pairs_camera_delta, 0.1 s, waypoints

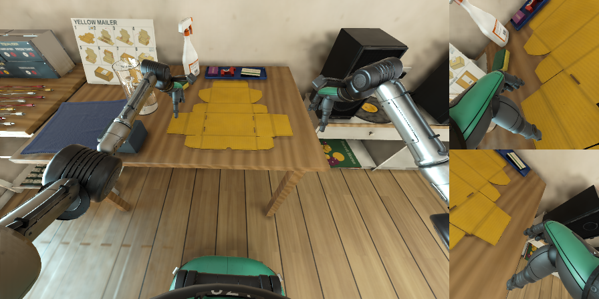R 316 -111 565, 4 65 76, 5 -76 65, 96, tips 15 -9 124, 21 101 126, 4 103 125, -12 104 122, -28 102 104. L -192 -180 701, -5 66 75, -4 75 -66, 96, tips 15 9 124, 21 -102 126, 4 -103 125, -12 -104 122, -28 -102 104. Base. Head 3 43. Camera 1260, -1 -61 -79

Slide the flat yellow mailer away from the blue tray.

R: position x=-18 y=-9 z=+24 rotation rx=+2.7 ry=-1.3 rz=+1.1 thumb thumb_x=+0 thumb_y=+0 thumb_z=+1 index index_x=+0 index_y=+1 index_z=+0 middle middle_x=+0 middle_y=+0 middle_z=+0 ring ring_x=+0 ring_y=+0 ring_z=+0 little little_x=+0 little_y=+1 little_z=+0 | L: position x=+0 y=+4 z=+5 thumb thumb_x=+0 thumb_y=+0 thumb_z=+1 index index_x=+0 index_y=-1 index_z=+0 middle middle_x=+0 middle_y=+0 middle_z=+0 ring ring_x=+0 ring_y=+0 ring_z=+0 little little_x=+0 little_y=+0 little_z=+0 | base forward=+0 left=+0 turn_left=+0.0
